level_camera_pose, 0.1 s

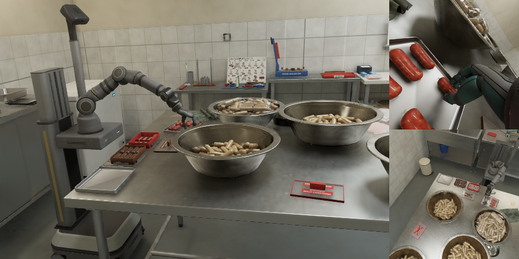R -62 551 1757, 0 100 0, 96 0 -29, 24, tips 12 21 105, 17 58 106, 4 56 104. Base. Camera 1433, -2 30 95, 100 6 0
R485638689500600500596500471024t500500500i500500500m500500500 B500500500

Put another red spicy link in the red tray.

R485638689500600500596500471015t500506500i500493500m500497501
